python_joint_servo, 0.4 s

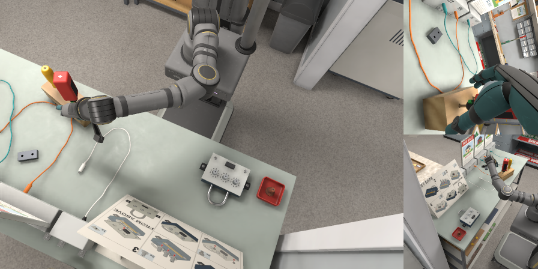R joints -29 83 -102 73 51 74 22, 523 -223 141, -33 -19 -93, 31 -95 8, 78, tips 12 -6 105, 18 84 106, 4 84 106. Torso joints 528. Base. Camera 779 216 990, -39 -7 -92, -39 92 9
arm.servo_j([-0.509, 1.454, -1.781, 1.271, 0.889, 1.286, 0.380])
arm.gripper.move(0.078)
arm.move_thumb(0.012, -0.006, 0.105)
arm.move_index(0.018, 0.084, 0.106)
arm.move_middle(0.004, 0.084, 0.106)
torso.move(0.528)
base.move(0.000, 0.000, 0.000)

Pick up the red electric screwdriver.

arm.servo_j([-0.490, 1.102, -1.785, 1.468, 1.011, 1.154, 0.014])
